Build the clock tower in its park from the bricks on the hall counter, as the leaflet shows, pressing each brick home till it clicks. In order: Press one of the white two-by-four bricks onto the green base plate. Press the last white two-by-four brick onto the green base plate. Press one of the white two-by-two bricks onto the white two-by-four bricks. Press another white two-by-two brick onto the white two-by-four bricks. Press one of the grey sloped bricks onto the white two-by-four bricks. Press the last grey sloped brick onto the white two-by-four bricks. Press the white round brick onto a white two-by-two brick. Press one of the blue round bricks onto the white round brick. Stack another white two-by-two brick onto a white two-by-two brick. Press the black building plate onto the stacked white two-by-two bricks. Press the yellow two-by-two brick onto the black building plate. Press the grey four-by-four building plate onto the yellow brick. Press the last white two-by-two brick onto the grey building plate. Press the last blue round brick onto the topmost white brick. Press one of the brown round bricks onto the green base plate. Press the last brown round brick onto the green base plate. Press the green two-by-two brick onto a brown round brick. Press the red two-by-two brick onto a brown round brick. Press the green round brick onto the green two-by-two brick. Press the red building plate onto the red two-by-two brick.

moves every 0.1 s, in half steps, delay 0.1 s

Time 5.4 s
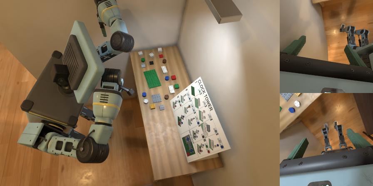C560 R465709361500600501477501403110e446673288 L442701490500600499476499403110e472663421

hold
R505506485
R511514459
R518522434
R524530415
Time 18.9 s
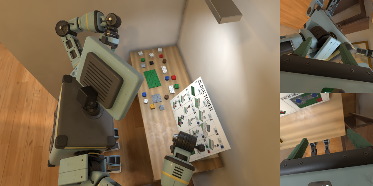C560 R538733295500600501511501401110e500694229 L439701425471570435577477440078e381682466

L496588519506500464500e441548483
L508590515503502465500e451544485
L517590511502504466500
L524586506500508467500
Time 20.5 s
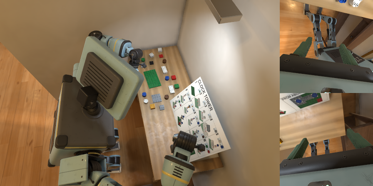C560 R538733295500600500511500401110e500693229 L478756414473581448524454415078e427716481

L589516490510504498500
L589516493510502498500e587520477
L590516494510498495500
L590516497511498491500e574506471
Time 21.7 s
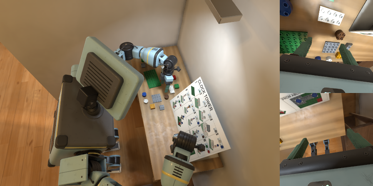C560 R538733295500600500511500401110e500694229 L539767413490597479520481404078e476721458

L565510512532504483500
L550506511531506485500
L530502509521504489500
hold
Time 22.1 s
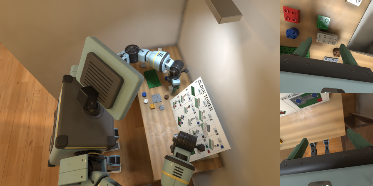C560 R538733295500600501511500401110e500694229 L550769415499600500515500401078e483719451

hold
hold
hold
hold
L496520496
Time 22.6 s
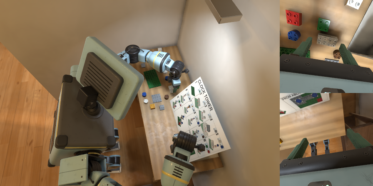C560 R538733295500600501511501401110e500694229 L550769415500600500515500401078e482719451

L493538493
L493544496
L497538497
L499522499
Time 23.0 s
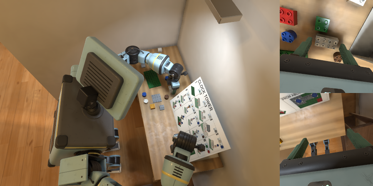C560 R538733295500600501511501401110e500694229 L549776414500600500515500401078e482723452

hold
L500500500
L500500500500500500460
L500500500500500500460
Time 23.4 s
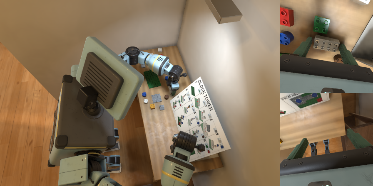C560 R538733295500600501511501401110e500694229 L549778414500600500515500401077e482723452

L500500500500500500460
L500500500500500500460
L500500500500500500490
L500500500500500500490
L500500500500500500490
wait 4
L499478501
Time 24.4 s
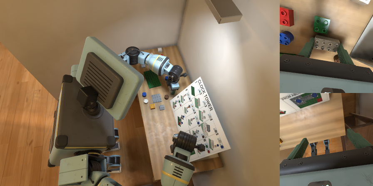C560 R538733295500600501511500401110e500694229 L549778414500600500515500401062e482723452

L492458509
L471460533500498500500
L448474558500494500500
L436482574499494501500
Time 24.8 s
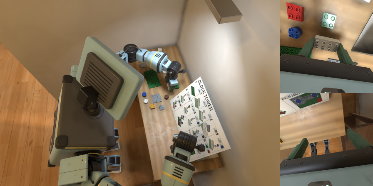C560 R538733294500600501511501401110e500694229 L543770421500600500517500402062e475720459

L432488579499494501500
L432492576500494500500e421488558
L433492574500494500500e424486549
L437492573e425488542
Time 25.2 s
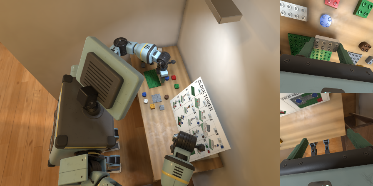C560 R538732295500600501511501401110e500693229 L528768438501600500522500402062e458718471

L443496567500496503500
L455506551
L469518534500496500500
L484524517
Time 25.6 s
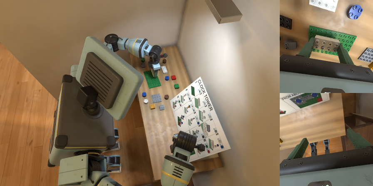C560 R538733295500600501511501401110e500694229 L518769450500600500524500403062e446717477

L495524506
L500516500
hold
hold
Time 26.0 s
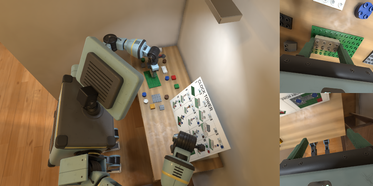C560 R538733295500600501511501401110e500694229 L517772450500600500525500403062e445718477

hold
L501506501
L501510501
L501510501
L500508500
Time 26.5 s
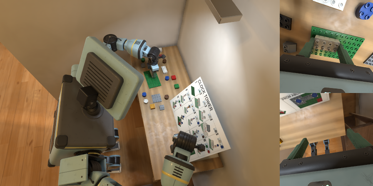C560 R538733295500600501511500401110e500694229 L517774451500600500525500403062e445718477

L500508500
L500508500
L500510500
L500514500
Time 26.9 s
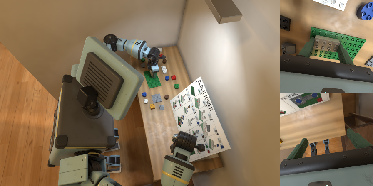C560 R538732295500600501511501401110e500694229 L517775451500600500525500403062e445719477

L500524500
L500534500
L500534500
hold
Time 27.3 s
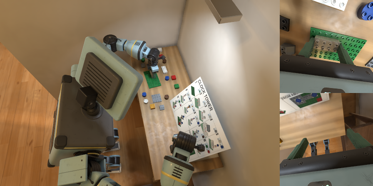C560 R537733294500600501511501401110e500694229 L517776451501600500525500403062e445719477

hold
L500516500
L499504501500500503513
L500502500
L500500500
hold
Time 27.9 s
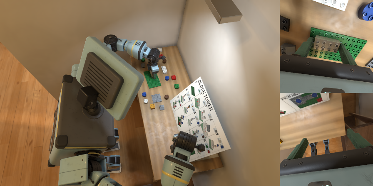C560 R538733295500600500511500401110e500694229 L517777451500600500525500403075e445719477

L500494500
L500476500
L500458500500496500500
L504462501500482500500
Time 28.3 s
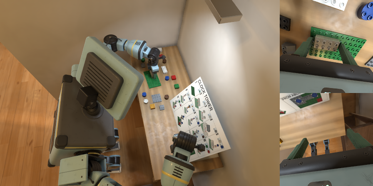C560 R538733295500600501511500401110e500694229 L517773451500600500525500403075e445718477

L510476504499470499471
L516488507499464501500
L520492508499464501500
L520496508500464500500
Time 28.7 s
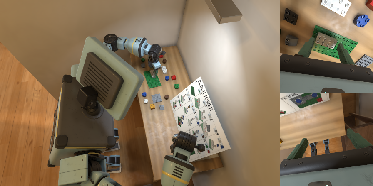C560 R538733295500600501511500401110e500694229 L520768452499600500547500411051e447718476

L520496508500464500500e517494494
L520498508500464500500
L522498509501464499500
L522500509500464500500
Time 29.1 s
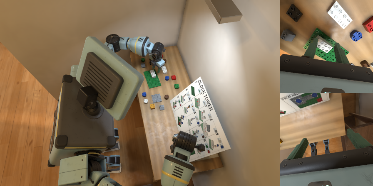C560 R538732295500600501511500401110e500694229 L524767453499600500569500428046e451717475

L522498509500464500500
L520498508500464500500
L520498508500464500500
L520500511501464499500
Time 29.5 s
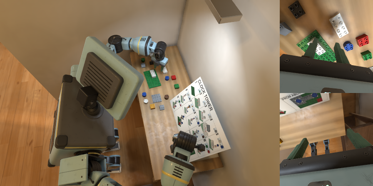C560 R538733295500600501511500401110e500694229 L529767455499600500587501450046e455717473

L522502509501464499500
L522502509499464499500
L522502509499464499500
L520502508500464500500
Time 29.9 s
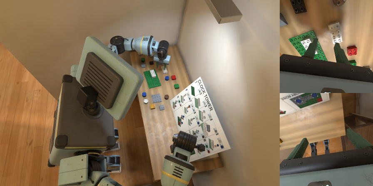C560 R538733295500600501511500401110e500694229 L534767457500600500597500476046e458718471

L520504508500464500500
L520506508500464500500
L519510509500464500500
L516514507501466499500
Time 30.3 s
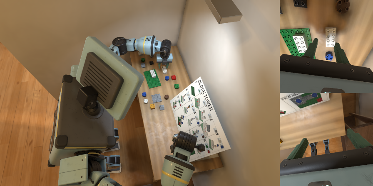C560 R538733295500600501511500401110e500694229 L538768459499600500600501504046e462719469

L510518504501470499500e510500495
L506512503500482500500
hold
hold
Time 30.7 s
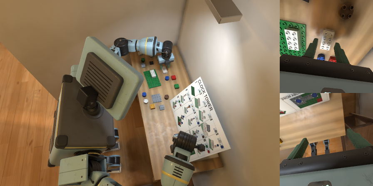C560 R538733295500600501511500401110e500694229 L540771460500600500598500522046e464719468

hold
L499514499
L500528497
L501534499
